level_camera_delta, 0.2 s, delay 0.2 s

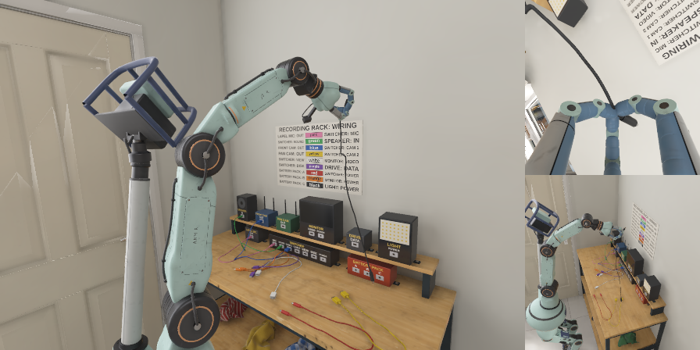R 284 -63 890, 77 41 49, 6 -81 58, 0, tips 0 -1 131, 10 7 131, -7 4 131. Base. Camera 628, -1 15 99, 100 5 0

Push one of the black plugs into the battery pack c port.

R499500501500500500501t500511491i485490488m513493488 B500494500
